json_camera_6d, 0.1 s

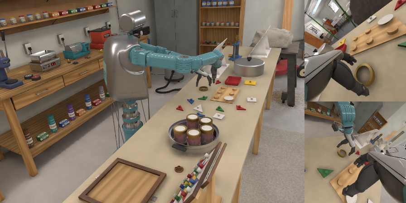R 437 -161 1724, 8 89 44, 25 -44 86, 81, tips 15 -1 124, 24 95 125, 6 95 126. L 415 -136 1972, 8 89 44, -100 8 3, 88, tips 15 5 124, 24 -98 126, 6 -98 125. Base. Camera 818, -8 -89 -44
{"right": {"position": [0.437, -0.161, 1.724], "rotation": [-0.965, -0.044, 0.259, 0.251, -0.444, 0.860], "gripper": 0.081, "thumb": [0.015, -0.001, 0.124], "index": [0.024, 0.095, 0.125], "middle": [0.006, 0.095, 0.126]}, "left": {"position": [0.415, -0.136, 1.972], "rotation": [0.011, 0.443, -0.897, -0.996, 0.080, 0.027], "gripper": 0.088, "thumb": [0.015, 0.005, 0.124], "index": [0.024, -0.098, 0.126], "middle": [0.006, -0.098, 0.125]}, "base": [0.000, 0.000, 0.000]}

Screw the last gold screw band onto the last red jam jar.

{"right": {"position": [0.438, -0.161, 1.724], "rotation": [-0.965, -0.044, 0.259, 0.251, -0.444, 0.860], "gripper": 0.081, "thumb": [0.015, -0.001, 0.124], "index": [0.024, 0.095, 0.125], "middle": [0.006, 0.095, 0.125]}, "left": {"position": [0.417, -0.122, 1.973], "rotation": [0.012, 0.444, -0.896, -0.996, 0.081, 0.027], "gripper": 0.086, "thumb": [0.015, 0.003, 0.124], "index": [0.024, -0.097, 0.126], "middle": [0.006, -0.095, 0.125]}, "base": [0.000, 0.000, 0.000]}
